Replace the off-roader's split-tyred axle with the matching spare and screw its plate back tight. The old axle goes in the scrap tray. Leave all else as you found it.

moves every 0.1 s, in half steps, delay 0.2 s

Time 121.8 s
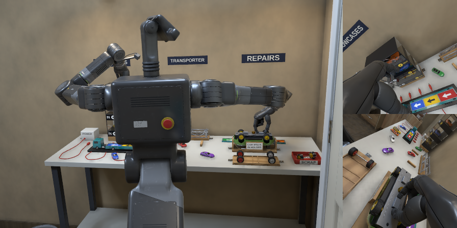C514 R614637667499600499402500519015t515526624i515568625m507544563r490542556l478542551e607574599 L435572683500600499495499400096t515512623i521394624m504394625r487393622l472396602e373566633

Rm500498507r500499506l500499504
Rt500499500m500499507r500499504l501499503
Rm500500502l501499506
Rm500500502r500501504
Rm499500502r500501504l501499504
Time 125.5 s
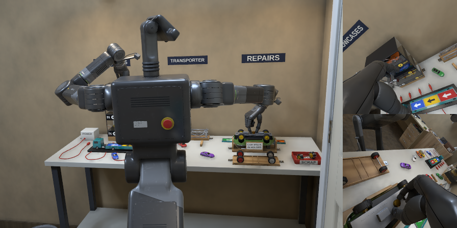C514 R604637669500600500405500469008t515530624i515563626m507543574r490540566l478539559e599575611 L435572683500600499495499400096t515512623i521394624m504394625r487393622l472396602e373566633

R499498497501568498500t500502500i501496499
R499498497501598498500t501506498i502491497m500500498r500500498l501500499
R499498497502616501500t501511496i502487495m500500497r500500497l501500497
R499496497502616501500t501511496i501487495m500500497r500500497
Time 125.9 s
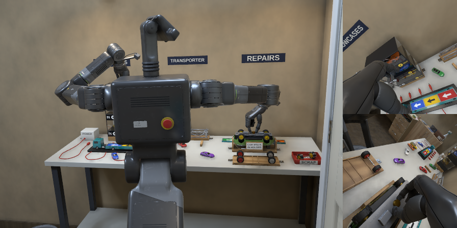C514 R604637669501600500400501502006t515532625i516562626m507544574r490540566l478539559e607573598 L435572683500600499495499400096t515512623i521394624m504394625r487393622l472396602e373566633

R499496497502610501500t502512496i502487496m500500497r500500497l501500497
R498496499502602501500m500500497r500500497
R498496499502590501500m500500497r500500497l500500498
R498496499502578501500m500500497r500500497l500500498
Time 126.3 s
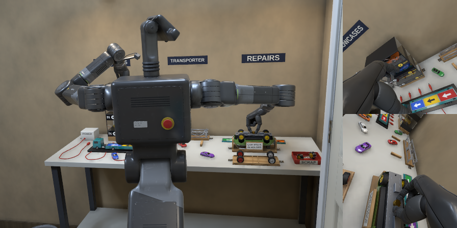C514 R604637669501600499423501564004t515533624i516561625m507544570r490540562l479539556e613570583 L436572683500600499495499400096t515512623i521394624m504394625r487393622l472396602e373566633

R496496498501572498500
R496496498500570500500m500500497r500501497l500501498
R496496498500568500500
R498496499500568500500i501488496m500500497l500501498
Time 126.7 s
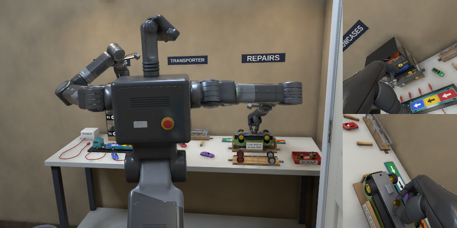C514 R604637669501600499475501597004t515533624i516560625m507544567r490540559l479540553e616566572 L435572683500600499495499400096t515512623i521394624m504394625r487393622l472396602e373566633

R497496501500568500500
R497496501500574500500m500501498r500501499l500501499e499502515
R497496501501586498500
R499496502501598498500
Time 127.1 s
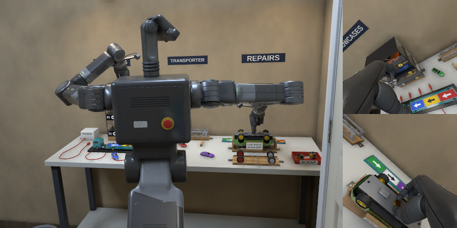C514 R604637668500600499514501599004t515533624i516560625m507544564r490541557l478541551e616566571 L435572683500600499495499400096t515512623i521394624m504394625r487393622l472396602e373566633

R499496502501608498500r499502499
R499496502500614500500e479524581
R498496499500618500500
R498496499498620499500
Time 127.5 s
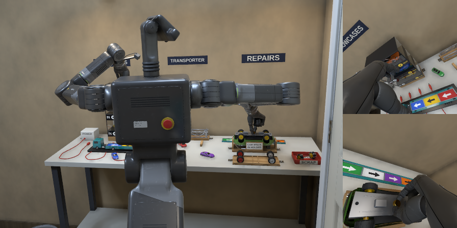C514 R604637669500600499570501571005t515533624i516560625m507545563r490542556l478541551e614568579 L435572683500600499495499400096t515512623i521394624m504394625r487393622l472396602e373566633

R498498499498620499500e457526595
R498496499498620499500
R498496499498620499500
R496496498497612501500e451518574
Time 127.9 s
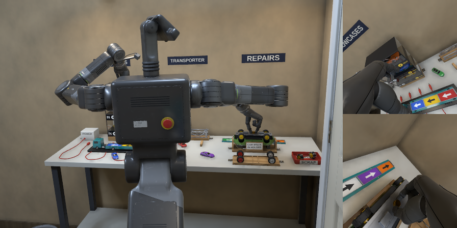C514 R604637669499600501600501500005t515533624i516560625m507545563r490543556l478542551e608574597 L435572683500600499495499400096t515512623i521394624m504394625r487393622l472396602e373566633

R496498498497576501500
hold
hold
R497496496
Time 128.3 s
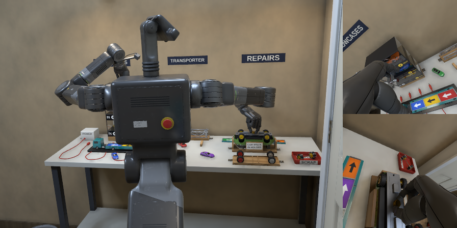C514 R604637669500600500576500435005t515533624i516560625m507545563r490543556l478542551e599577610 L435572683500600499495499400096t515512623i521394624m504394625r487393622l472396602e373566633

hold
hold
hold
R498496499t502506498i501494498
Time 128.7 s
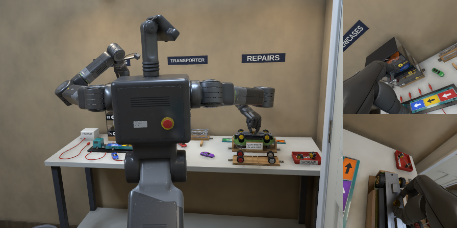C514 R604637669500600500574500433005t515533624i516560625m507545563r490543556l478542551e599577610 L435572683500600499495499400096t515512623i521394624m504394625r487393622l472396602e373566633

Rt500499500i500499500
Ri500501500
R498496499500498500500t500499500i500501500
R498498499500494500500t500498500i500502500
R499496497500488500500t500497500i500502500
R499488497500478500500i500503499
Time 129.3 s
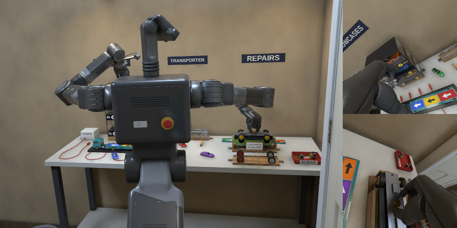C514 R604637669500600500574500433008t515531624i515563626m507545563r490543556l478542551e599577611 L435572683500600499495499400096t515512623i521394624m504394625r487393622l472396602e373566633

R499480497502462501500m500500502r500499501l500499501
R499482497502430501500t500499500i500502500m500499506r500499502
R499490497500400500500t500499500m500498507r500498506l501498505
R499496497501384498500m499499507r500499504l501499504
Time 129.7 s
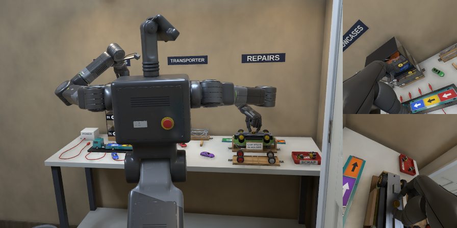C514 R604635669499600500586501450012t515528624i515566625m507545564r490542556l478541551e603575605 L435572683500600499495499400096t515512623i521394624m504394625r487393622l472396602e373566633

R499498497500378500500m499500505l501498504
R499498497500378500500t500499501r500498503l501500504e541468404
R496498498500378500500m500500502r500498504
R496496498502380501500m500500502
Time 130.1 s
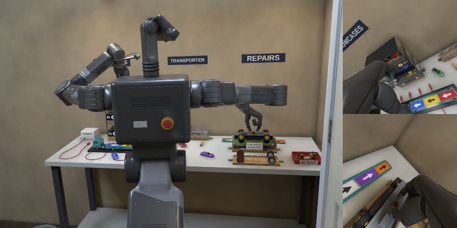C514 R604635669500600499597501525012t515528624i515567625m506543572r490541561l479539556e611570589 L435572683500600499495499400096t515512623i521394624m504394625r487393622l472396602e373566633

R498496499502382501500r500500502l500500501
R501496498502394501500r500501501
R500496500502412501500r500501501
R500496500501424503500r500501501
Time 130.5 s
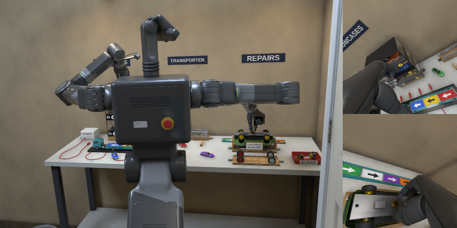C514 R603635669501600498547501588013t515527625i515567625m506543574r490539565l479539559e615566573 L435572683500600499495499400096t515512623i521394624m504394625r487393622l472396602e373566633

R502496501502426501500
R502496501502428501500
R500496500502430501500
R498498499500430500500
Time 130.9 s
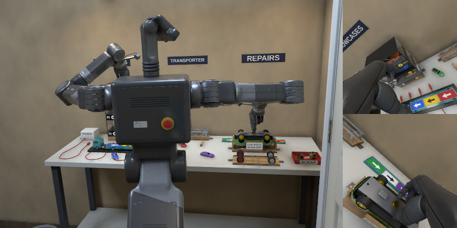C514 R603635669500600499503501600013t515527625i515567625m506543574r490540566l479539559e616565571 L435572683500600499495499400096t515512623i521394624m504394625r487393622l472396602e373566633

R497498501500424500500
R496496500502420501500
R496496500502412501500e489514561
R496498498502396501500
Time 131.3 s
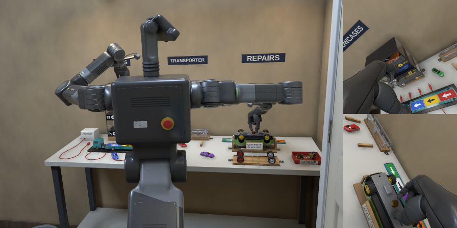C514 R604635669501600499456501590013t515527625i515567625m506543574r490540566l479539559e615566574 L436572683500600499495499400096t515512623i521394624m504394625r487393622l472396602e373566633

R497496501503384499500
R496498500500380500500
R496498498500388500500
R496500498498416499500
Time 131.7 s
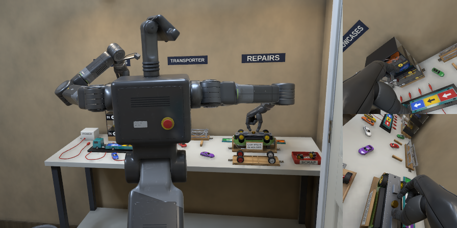C514 R604635669500600501406500533013t515527625i515567625m506543574r490540566l479539559e609572594 L436572683500600499495499400096t515512623i521394624m504394625r487393622l472396602e373566633

R499504497499442497500
R500510496499454497500
R499510497501462498500
R498506499
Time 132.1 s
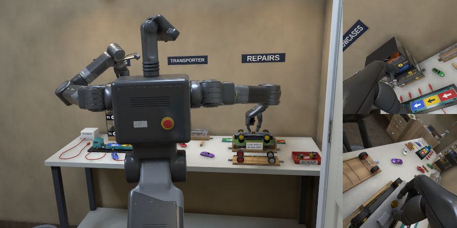C514 R604636669500600500402500480013t515527625i515567625m506543574r490540566l479539559e601574608 L435572683500600499495499400096t515512623i521394624m504394625r487393622l472396602e373566633

hold
R499498497498500499500
hold
hold
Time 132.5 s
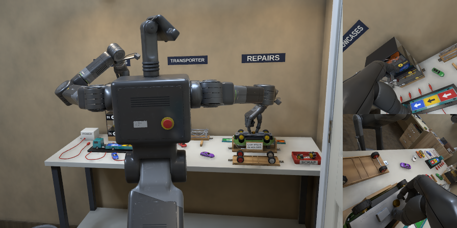C514 R604637669500600501406500467013t515527625i515567625m506543574r490540566l479539559e599575611 L435572683500600499495499400096t515512623i521394624m504394625r487393622l472396602e373566633

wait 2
R496498498
hold
R496498498
hold
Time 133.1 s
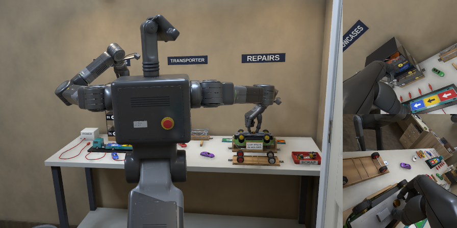C514 R604637669500600500406500467013t515527625i515567625m506543574r490540566l479539559e599575611 L435572683500600499495499400096t515512623i521394624m504394625r487393622l472396602e373566633

hold
Rt501506500i500496500
R498498499500502500500i500495500
R498498499500504500500t500507500i500495500
R498498499500508500500t500502500e503492493
R497498496500520500500t500506498i500495498
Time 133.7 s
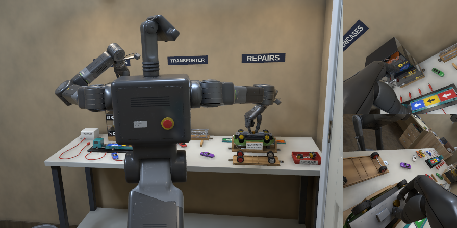C514 R604637669500600500405500468007t515531625i516563626m506543574r490540566l479539559e599575611 L435572683500600499495499400096t515512623i521394624m504394625r487393622l472396602e373566633

R497498496500536500500t501511496i501491497m500500497r500500497l500500498
R499498497500568500500t502514495i502488496l501500497
R499498497500598500500m500500497r500500497
R499496497502616501500t502511497i501491497m500500497r500500497l501501497
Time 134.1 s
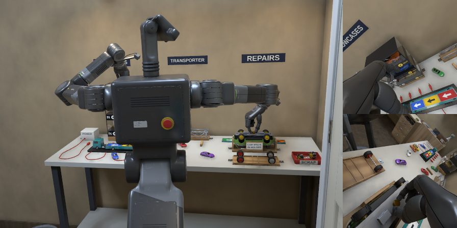C514 R603637669501600500400501493004t514533624i516561625m506543572r490540564l479539558e604574604 L435572683500600499495499400096t515512623i521394624m504394625r487393622l472396602e373566633

R497496496502616501500t502512496i501489496m500500497r500500497e547470383
R497496496502608501500t503513496m500500497r500500497l500500498
R496496498502600501500i502489497m500500497r500501497l500500498
R496496498501590498500m500500497l500500498
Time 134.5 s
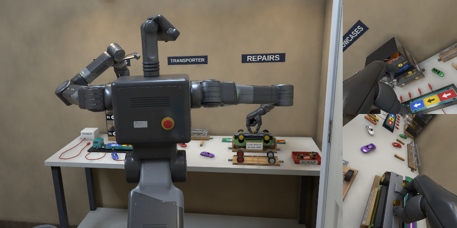C514 R604637669501600499418501557004t514533624i516560625m506544569r490540561l479540555e612571587 L436572683500600499495499400096t515512623i521394624m504394625r487393622l472396602e373566633

R496496498501580498500
R496496500502572501500i501490497m500500497r500501498l500501498
R496498500502568501500
R496496500500566500500
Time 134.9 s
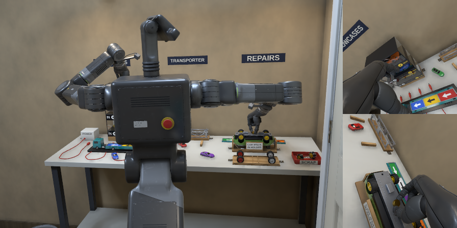C514 R604637669500600499470501595004t514533624i516560625m506544565r490541558l479540552e615566573 L435572683500600499495499400096t515512623i521394624m504394625r487393622l472396602e373566633

R496496500501568498500t504513496m500501499r499501499l500501499
R495498502501568498500
R495498502501574498500
R496496503500584500500
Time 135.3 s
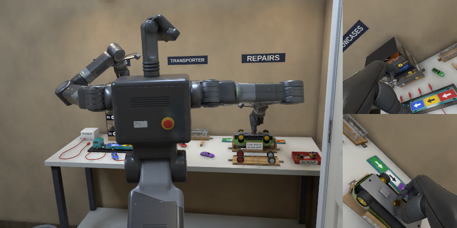C514 R604637668500600499509501600004t514533624i516560625m506544563r490542556l478542551e616565571 L436572683500600499495499400096t515512623i521394624m504394625r487393622l472396602e373566633

R496496503501594498500
R496498505499606497500e486518571
R496498503499614497500
R496496503499620497500
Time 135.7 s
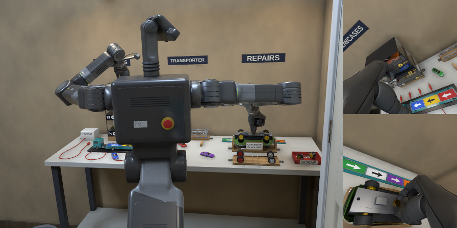C514 R604637668499600500570501572004t514533624i516561625m506545563r490542556l478542551e614568579 L436572683500600500495500400096t515512623i521394624m504394625r487393622l472396602e373566633

R496498503498620499500
R496498503498620499500
R497498501498620499500t506513496r500501500e452524592
R497498501498620499500
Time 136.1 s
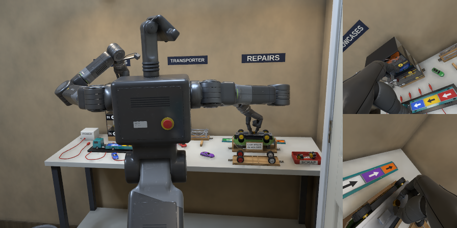C514 R604637669499600501600501509004t514533624i516561625m506545563r490542556l478542551e610572592 L435572683500600499495500400096t515512623i521394624m504394625r487393622l472396602e373566633

R497498501498612499500
R497498501498576499500
hold
hold
